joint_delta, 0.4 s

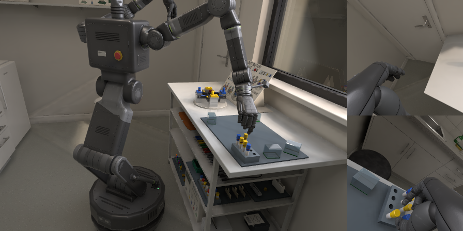R joints 3 121 -99 99 -89 26 -38, -119 -710 942, 0 0 -100, -88 -48 0, 14, tips 15 26 124, 15 68 126, 6 43 74, -10 40 66, -21 39 60. L joints 106 -4 -57 68 55 -111 59, 498 -69 1339, 0 0 -100, -100 0 0, 96, tips 15 12 123, 21 -106 124, 4 -106 125, -13 -107 122, -28 -104 102. Torso joints 377. Base. Camera -1015 -754 1367, 84 36 -41, 41 -91 4

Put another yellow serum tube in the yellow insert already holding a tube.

R498491500496492497511499t500500500i500500500m500500500r500500500l500500500 B500500500
